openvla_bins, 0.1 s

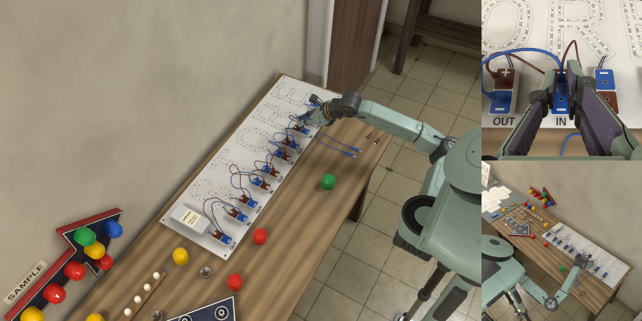R 239 -151 1665, -53 17 83, 54 -68 49, 11. Base. Camera 2102, -8 -62 -78

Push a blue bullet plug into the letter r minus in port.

128 129 130 128 128 128 21 128 128 128
